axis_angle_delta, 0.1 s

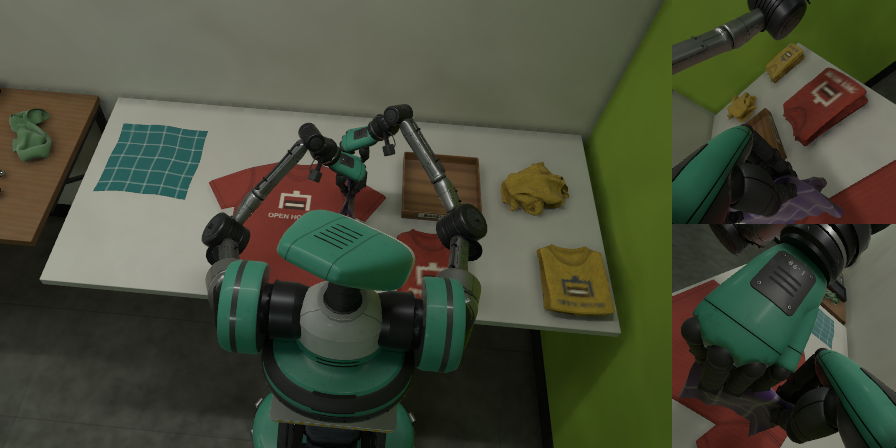R 580 9 1007, -1 1 -100, -1 100 1, 0, tips 15 34 124, 21 49 125, 3 48 126, -13 47 122, -28 49 109. L 484 7 1006, 1 -1 -100, -1 100 -1, 0, tips 14 -36 125, 21 -49 125, 2 -50 126, -13 -48 122, -28 -49 109. Base. Camera -491 -11 2262, 57 3 -82, 9 -100 2

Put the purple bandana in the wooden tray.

right position: -0.1 0.0 0.1; rotation: -0.73 -0.64 -0.22 0.1; thumb: 0.6 4.1 -2.2; index: -0.3 -2.3 -1.2; middle: 0.2 -1.2 -0.7; ring: 0.0 0.0 0.0; little: 0.0 0.1 0.0
left position: -0.1 0.0 0.0; thumb: 0.7 -4.1 -2.2; index: -0.3 2.3 -1.2; middle: 0.3 1.3 -0.8; ring: 0.0 0.0 0.0; little: 0.0 -0.1 0.0
base: 0.8 -5.0 0.0
